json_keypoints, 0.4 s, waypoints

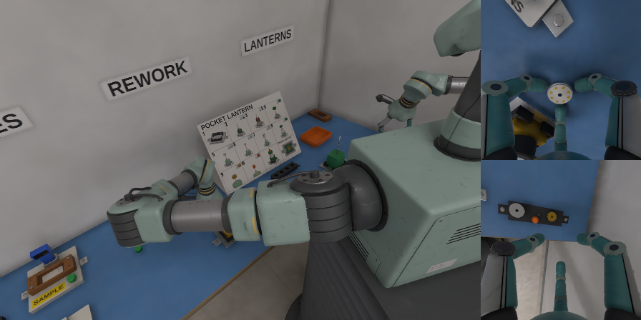R 516 -370 141, 40 -13 -91, 6 -98 16, 59, tips 0 -38 147, 32 19 147, -33 19 147. L 388 412 -1, 0 0 -100, 97 26 0, 47, tips 0 31 132, 27 -16 132, -27 -16 132. Base. Camera -198 376 717, 77 -12 -63, -23 -97 -10
{"right": {"points": [468.3, -354.1, 250.1, 513.7, -330.7, 134.5, 518.2, -408.5, 147.5], "thumb": [0.0, -37.7, 146.7], "index": [32.3, 18.5, 146.9], "middle": [-32.6, 18.5, 146.5]}, "left": {"points": [388.6, 412.3, 118.9, 420.7, 421.0, -1.1, 356.3, 403.7, -1.1], "thumb": [0.0, 31.2, 132.1], "index": [27.1, -16.0, 131.8], "middle": [-26.9, -16.1, 131.8]}, "base": [0.0, 0.0, 0.000]}

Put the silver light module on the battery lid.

{"right": {"points": [468.4, -354.0, 250.1, 513.8, -330.6, 134.6, 518.3, -408.3, 147.6], "thumb": [0.0, -37.8, 146.7], "index": [32.0, 19.1, 146.9], "middle": [-32.7, 18.5, 146.4]}, "left": {"points": [388.8, 412.5, 115.9, 415.1, 419.6, -4.1, 362.1, 405.4, -4.1], "thumb": [0.0, 23.6, 132.4], "index": [20.9, -12.5, 132.1], "middle": [-21.2, -12.6, 132.0]}, "base": [0.0, 0.0, -0.001]}
